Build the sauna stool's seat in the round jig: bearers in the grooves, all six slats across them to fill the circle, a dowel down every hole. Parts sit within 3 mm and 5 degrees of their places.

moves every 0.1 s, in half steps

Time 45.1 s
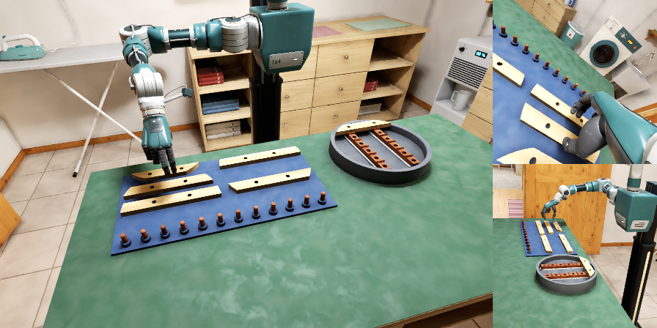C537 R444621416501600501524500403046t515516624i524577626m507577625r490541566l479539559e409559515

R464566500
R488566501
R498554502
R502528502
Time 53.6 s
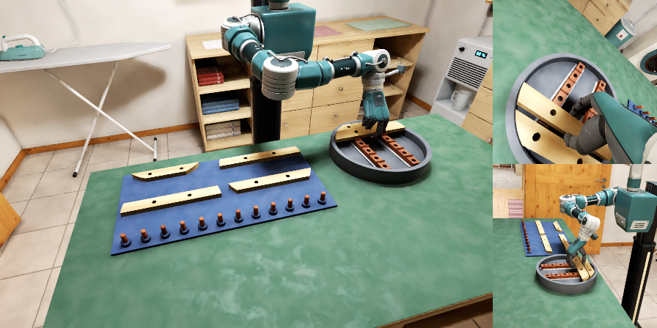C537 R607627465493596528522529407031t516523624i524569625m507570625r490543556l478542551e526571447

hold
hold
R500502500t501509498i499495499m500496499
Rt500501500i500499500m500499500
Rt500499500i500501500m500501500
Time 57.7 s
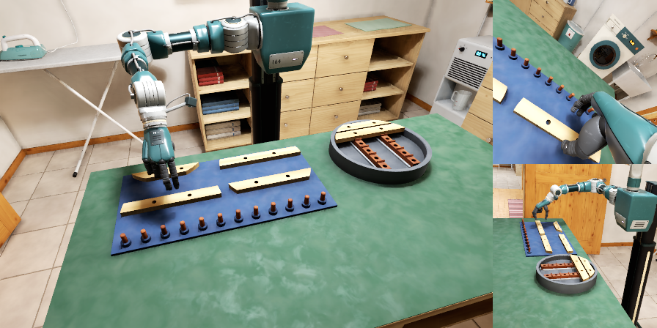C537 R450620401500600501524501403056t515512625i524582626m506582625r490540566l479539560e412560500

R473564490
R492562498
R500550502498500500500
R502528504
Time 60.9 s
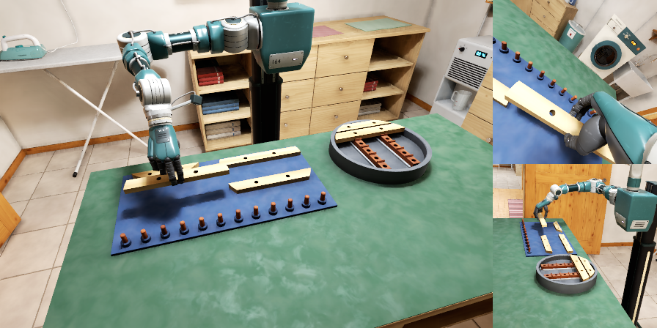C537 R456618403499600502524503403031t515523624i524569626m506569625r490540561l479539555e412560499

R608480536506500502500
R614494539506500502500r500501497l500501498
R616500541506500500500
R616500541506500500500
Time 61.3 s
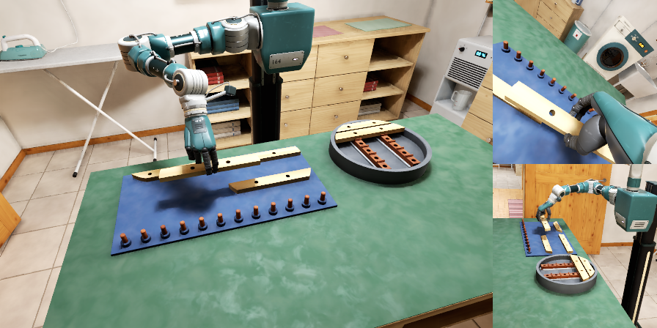C537 R479617410498600506524507403031t515523625i524568626m506569625r490541557l479540553e415562492

R616498541506500500500r499501499l500501498e528496439
R616500541506500502500e536492432
R616498539506500502500e544494426
R616500541508498500500r500501499e554502423
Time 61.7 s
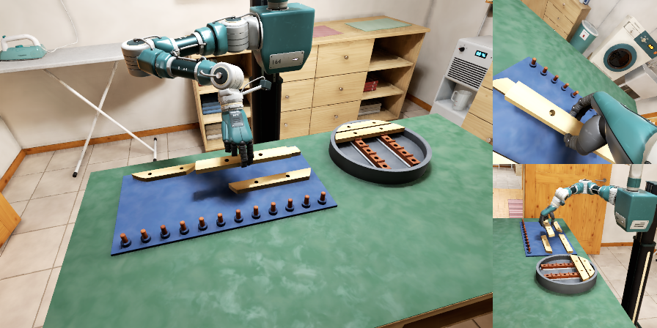C537 R502617418497599510523511403031t515523625i524568626m506569625r490542557l478541551e422562478

R616498539506498500500
R616498541506500500500
R616500541506500502500
R616498541506500502500
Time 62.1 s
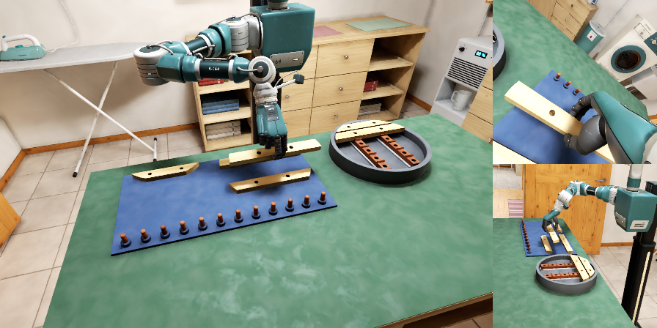C537 R525617426496599514524515404031t515523625i524568626m506569625r490542556l478541551e437562462

R616500541506500500500e596502429
R616498541506500500500e602500436
R614498541506500502500e607498442
R616498541e613504450
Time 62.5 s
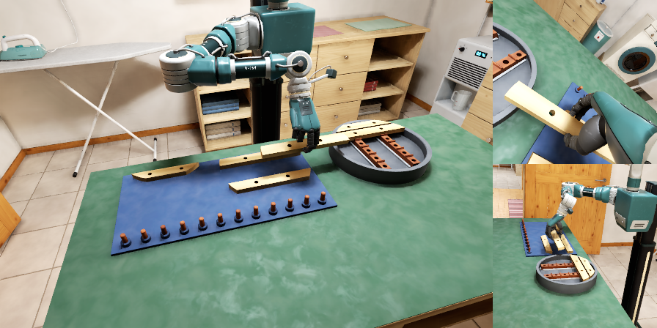C537 R545617432495598518524519405031t515523625i524568626m506569625r490542556l478541551e458563448

R616500541504500500500e617504459
R616498541506500500500e620506469
R614500541506500500500e619506479
R614496539506500500500e619498487
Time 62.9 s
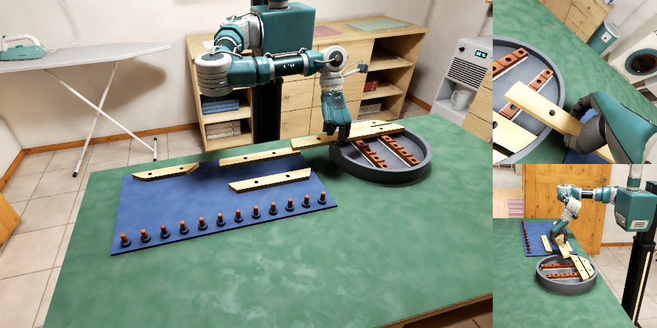C537 R571616441495597522523523405031t515523625i524568626m506569625r490542556l478541551e482563441

R614502541506500500500
R614500541506500502500
R616494541504500500500
R614502541504500500500
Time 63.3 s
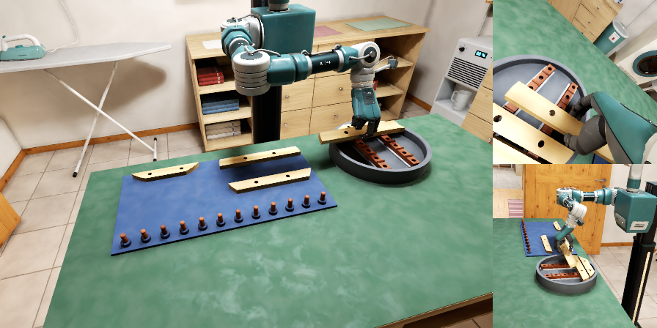C537 R591617448493596526523527406031t515523625i524568626m506569625r490542556l478541551e507564441

R612504538504500500500e611500528
R590516531504500500500
R555532521
R520538509
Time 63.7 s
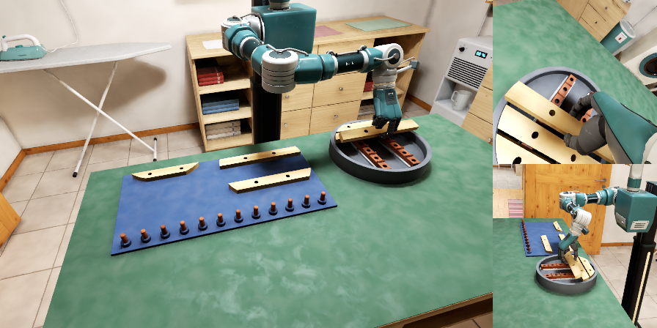C537 R610621455493596528523529407031t515523625i524568626m506569625r490542556l478541551e525566447

R504520502
hold
hold
hold
hold
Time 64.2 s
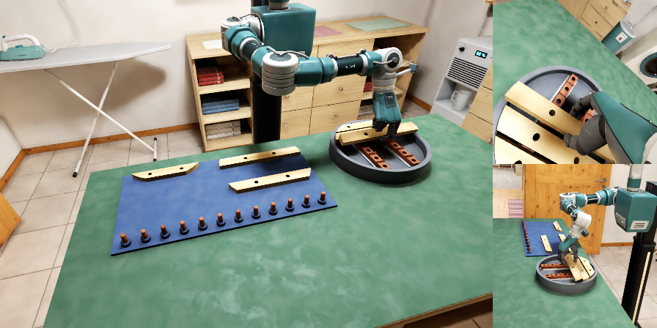C537 R610623454493596528523529407031t515523625i524568626m506569625r490542556l478541551e525567447

R498500502
R496502502
hold
R498500500
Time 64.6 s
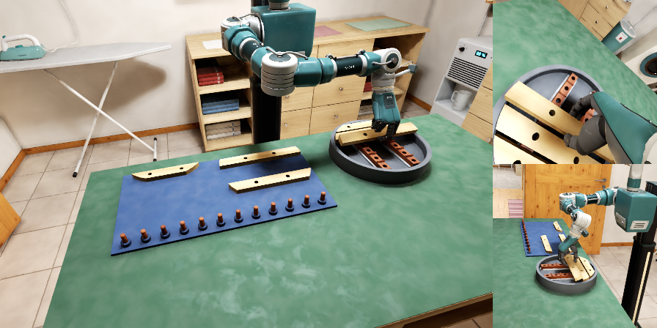C537 R610623454493596528523529407031t515523625i524568626m506569625r490542556l478541551e525567447

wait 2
R498504504502502500500
R496512504504504498500
R496516504
R498516502
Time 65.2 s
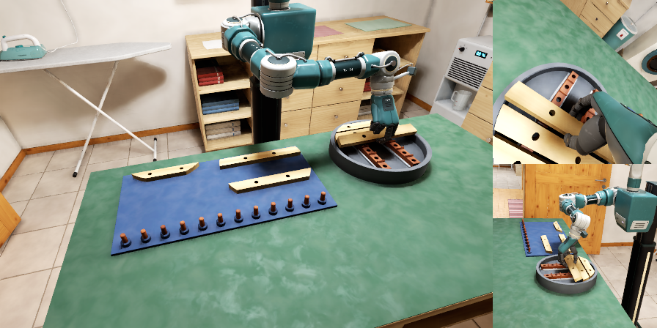C537 R609625455494595530521531407031t515523625i524568626m506569625r490542556l478541551e524569447

R500512502
R500510502
hold
hold
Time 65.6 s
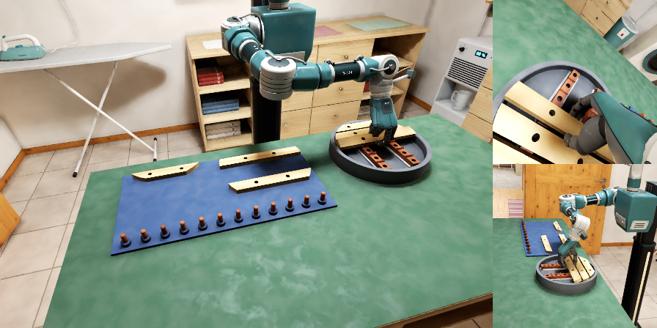C537 R609627455495595530521531407031t515523625i524568626m506569625r490542556l478541551e524570447

hold
R502500502t502513497i499493498m499494498r500501500
Rt501505499i500497499m500498499
Rt500499500i500501500m500501500r500499500
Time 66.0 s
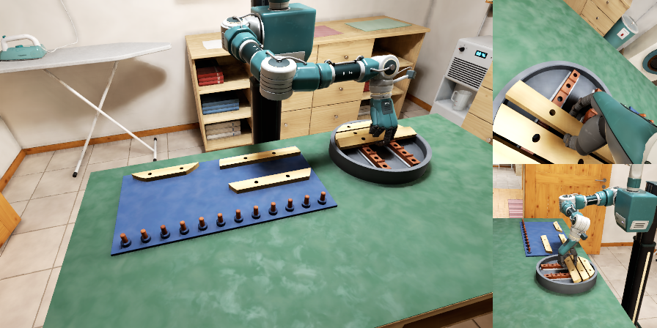C537 R609627455495595530521531407032t516522625i524569626m506569625r490543556l478541551e524570447

Ri500501500r500499500
R500496502t500498500i500502500m500502500
R500488502t500498500i500502500m500503500
R498466502t500495500i500507500m500506500r500500501l500499501
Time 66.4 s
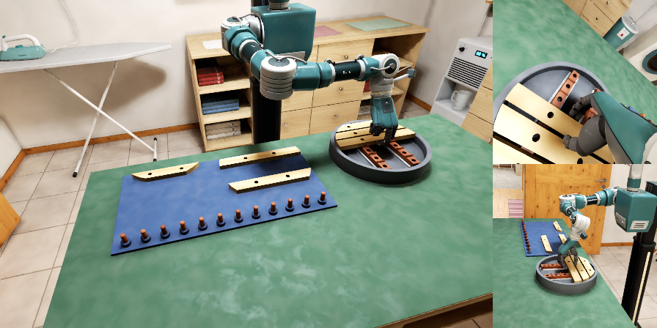C537 R609626455495595530521531407036t515520625i524571626m506572625r490542556l478541551e524570447

R494448502498496500500t500491500i500511500m500510500r500498503l501498503
R476448501498476500500i499510500m500509500r500499506l500499505
R454462501496456500500l500499504e443474479
R438482498494442498500r500500503e421484475
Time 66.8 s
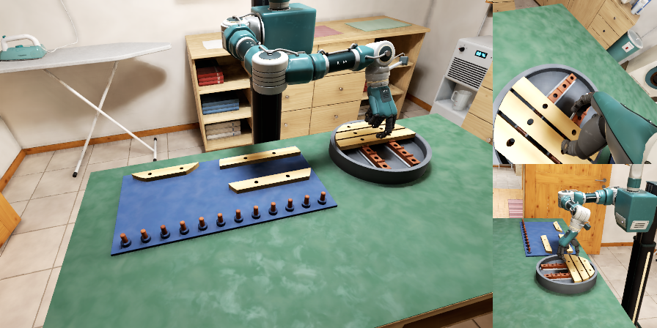C537 R603617454489596526540528413056t515511625i524582626m506582625r490541562l478539556e519565444

R434492498494438496500r500500502l501500502e413494479
R432500498496436496500r500500502e405504483
R432500500496436496500r500500502l501500502e408506489
R432500500496436496500r500500502l500500502e404504493
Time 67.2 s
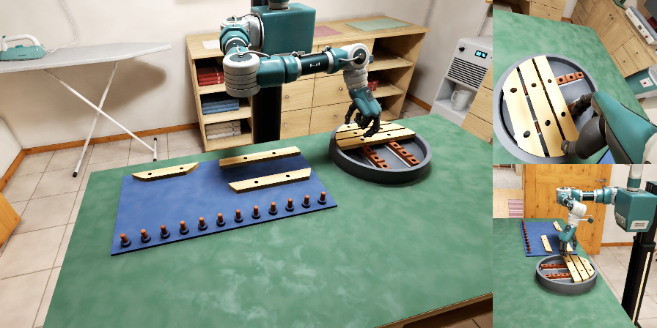C537 R591617453483597518571525434057t515511625i523583626m506582625r490540564l479539557e500565441

R434498500496436496500r500500502
R434500498496436496500l500500502
R434498500496436496500
R432500500498436494500
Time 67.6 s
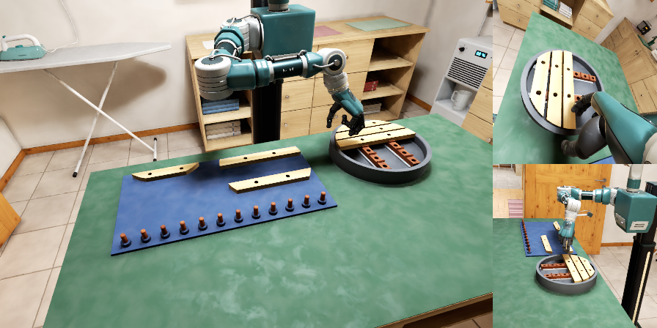C537 R575617452481598505595520476057t515511625i523583626m506582625r490540566l479539560e482566441

R432500500500436494500
R432500498500436494500
R432500498500436494500e433504522
R432500498500436494500
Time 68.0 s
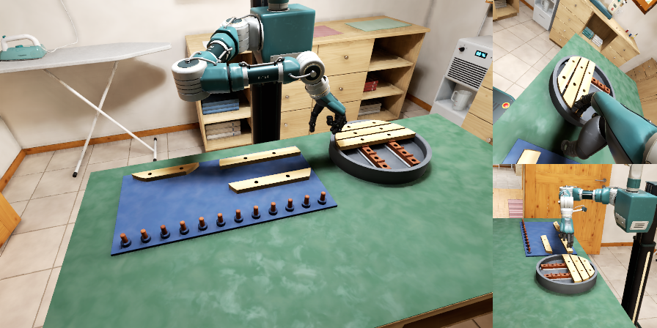C537 R561616452485599498597515520057t515511625i523583626m506582625r490540566l479539560e466568445

R432500498500436494500
R432500498502436496500
R432498496502436496500
R432500498502434496500
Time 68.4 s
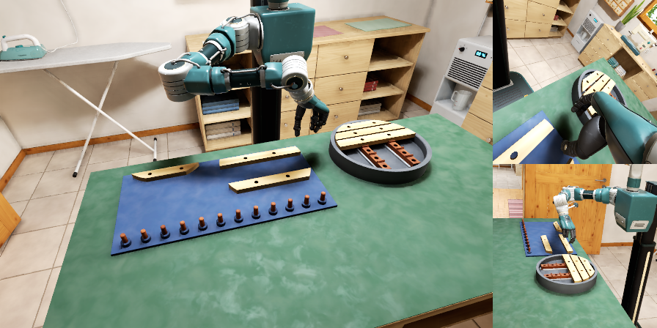C537 R547617451491599494580511560057t515511625i523583626m506582625r490540566l479539560e456570450

R432500498502434496500
R432500498504436496500
R432500496506436498500e483498509
R432500496506436498500
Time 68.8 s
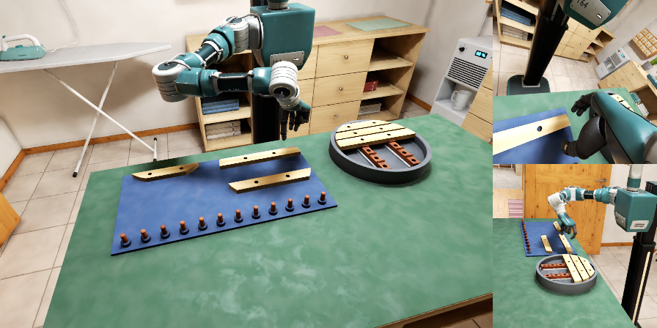C537 R535617450497600494551507586057t515511625i523583626m506582625r490540566l479539560e450571453

R432498496504434500500
R432500496504434500500
R432502496504436500500
R434512496506438502500e492494504
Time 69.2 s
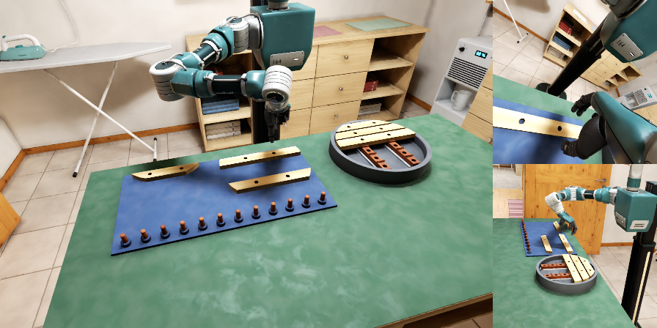C537 R520617449501600497503502600057t515511625i523583626m506582625r490540566l479539560e448571454

R438524496504440504500e494486502
R454548495504456504500e498492500
R474568499502474502500
R490570499
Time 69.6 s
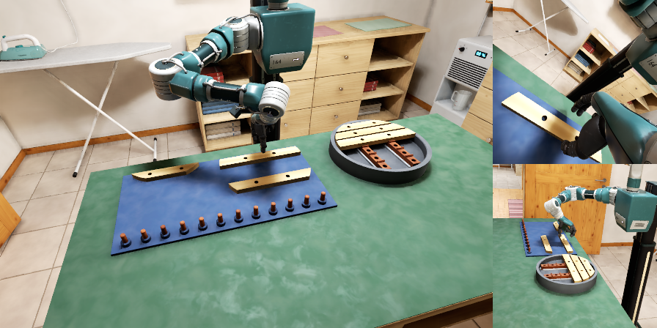C537 R511626448501600500478500597057t515511625i523583626m506582625r490540566l479539560e447571455

R498554502
R502530502
hold
hold
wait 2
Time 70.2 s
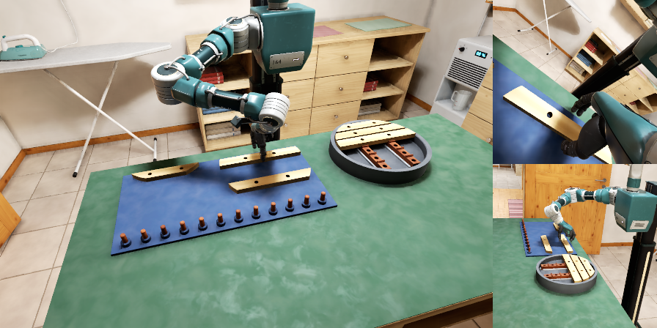C537 R511633448500600500476500597057t515511625i523583626m506582625r490540566l479539560e448574455

hold
R504498502
hold
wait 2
R500508500500498502500t500503500i500498500m500497500
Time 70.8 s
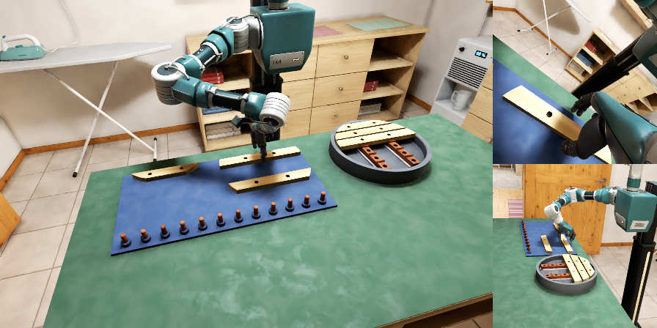C537 R511633448500600500476500597057t515511625i523583626m506582625r490540566l479539560e448574455

R500516500t500505500i500496500m500495500
R500522502i500496500m500495500
R500522502t500504500i500495500m500495500
R500514502t500504500i500495500m500495500
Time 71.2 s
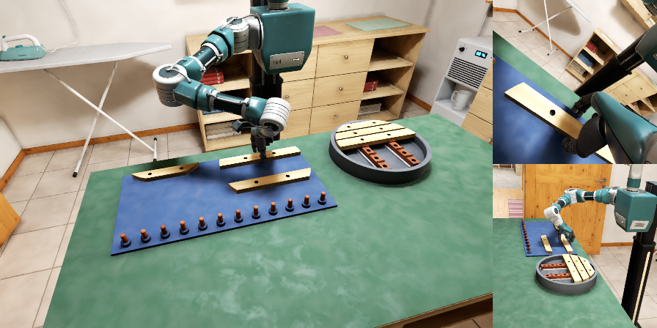C537 R511636448499600500476499597048t515515625i523579626m506577625r490540566l479539560e449576455

Rt500504500i500494500m500495500
Rt499504500i500494500m500495500
Rt499504500i500494500m500495500
Rt500505500i500494500m500495500
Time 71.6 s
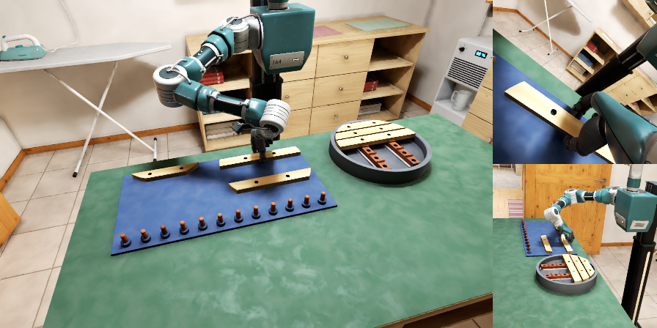C537 R511638448499600500475500597036t515520625i523571626m506571625r490540566l479539560e449576455

Rt500505500i500493500m500495500
Rt500503499i500497499m500498499
R502486502t501510498i500495498m500496498r500500498l500500498
R502460502t501517496i499493497m500494497r500500497
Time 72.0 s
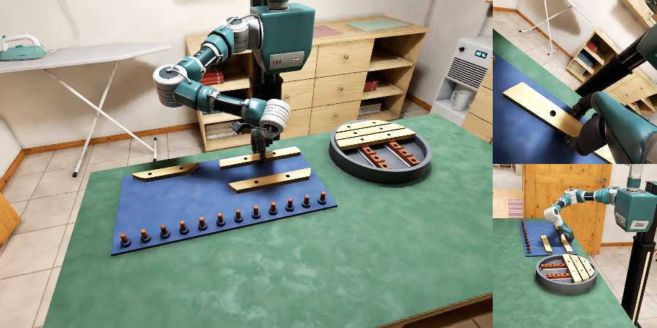C537 R511638448499600500475500597033t515520625i524568626m506569625r490540566l479539560e449576455

R506432502500504500500t502519496i499492498m499493498l501500497
R510410503500508500500i499491498m499492498r500500497l501501497e496460496
R526412501498522500500t502518496r500500497
R546432501496540500500i499490498m500491497l500500498
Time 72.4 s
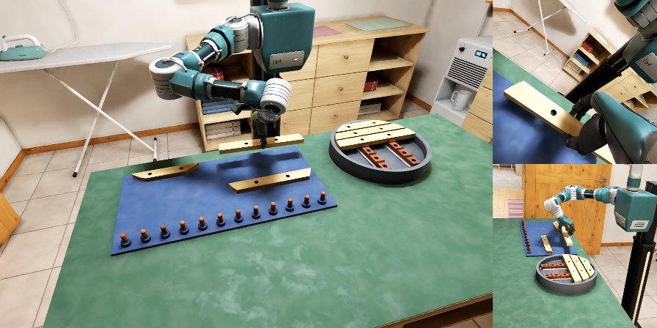C537 R512623448500600500479500598031t515522624i524568625m506569625r490540562l479540556e448569454

R564462502496556500500r500500497l500500498
R570482500496562500500
R572494500496562502500r500501497l500501498
R572500500496564502500e508500494
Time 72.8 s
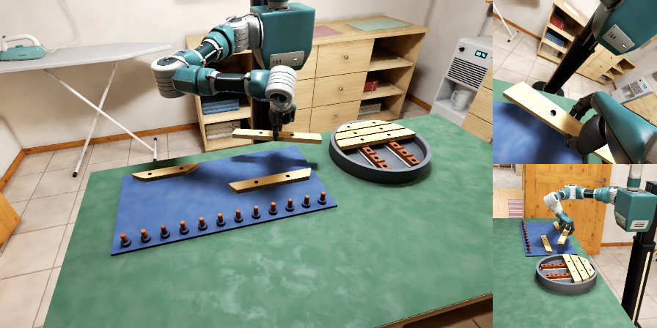C537 R525616447499600497517503598031t515522624i524568626m506568625r490540559l479540554e451568452

R572500500494564502500l500501498e508496494
R572500500494564502500r499501498l500501498e512494493
R572500502494562502500e512496493
R572500500494564502500e517496491
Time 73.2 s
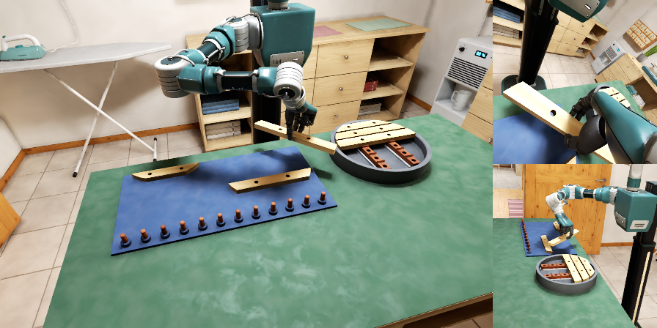C537 R540616447494600495562508578031t515522624i524568626m506568625r490542556l478542551e454567450

R574500500496564502500e519490489
R574500500496564502500e529488486
R574500498496562504500
R572500498496562504500
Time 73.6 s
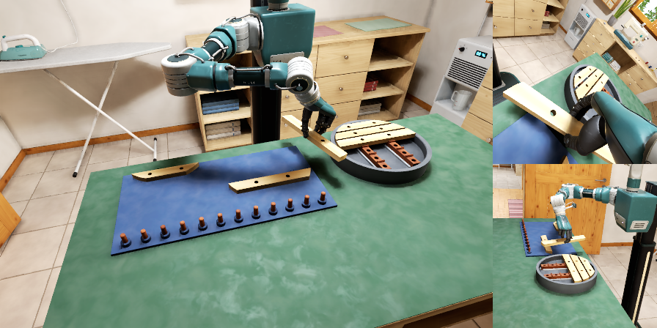C537 R553616446490599496587511549031t515522624i524568626m506568625r490542556l478542551e460565447

R572500498496564504500
R572500500498564504500
R574500500498564506500
R574500498498564506500
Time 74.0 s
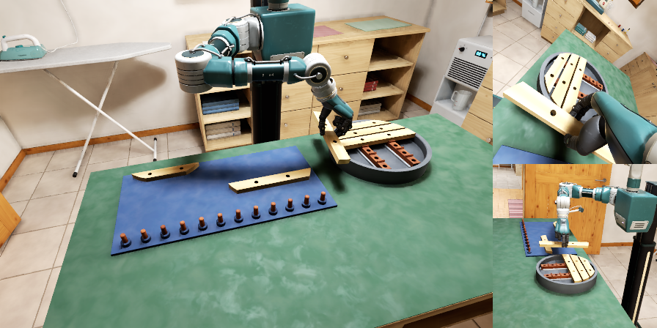C537 R569616446485599501599515502031t515522624i524568626m506568625r490542556l478542551e471561443

R572500498500564506500
R572500498500564504500
R572500498502562504500
R572498498502562504500e588486495
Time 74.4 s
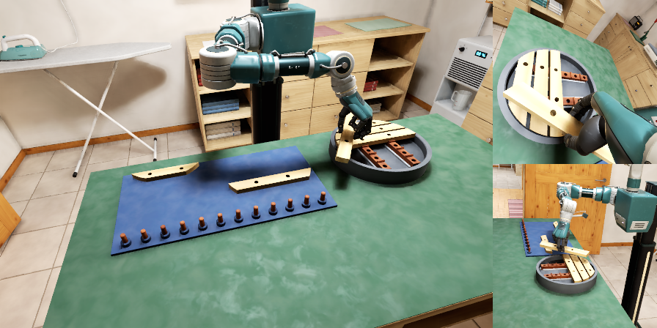C537 R583617445483598509589519459031t515522624i524568626m506568625r490542556l478542551e487559440

R570498498502564506500e594484501
R570500500502564504500e594490505
R570502500504564504500e595496511
R570496498504564502500
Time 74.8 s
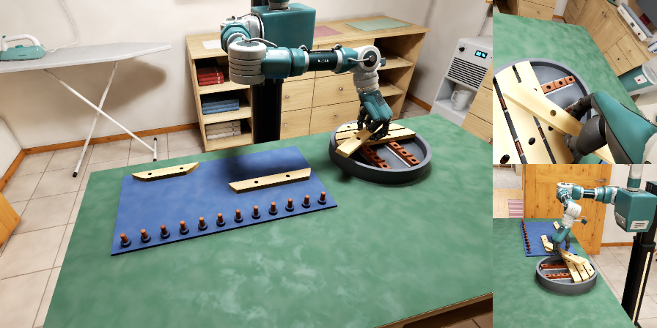C537 R598616445486597518563523426031t515522624i524568626m506568625r490542556l478542551e506556441

R568504498504562504500
R566506498504560502500e591524525
R552518501502548502500
R530536502502528502500e541540516
